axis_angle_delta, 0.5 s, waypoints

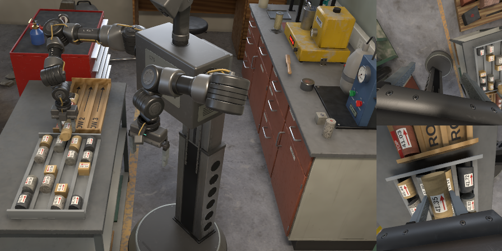R 372 -396 948, 0 0 -100, -77 64 0, 47. L 385 247 1242, 0 0 -100, 34 -94 0, 110. Base. Camera 978 1039 2128, -55 -57 -61, -75 66 5

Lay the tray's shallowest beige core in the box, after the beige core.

right position: -11.4 -17.7 0.1; rotation: -0.68 0.70 -0.23 0.2; gripper: 2.9
left position: -0.1 0.0 0.0; rotation: 0.89 -0.46 -0.01 0.1
base: 0.0 0.0 0.0
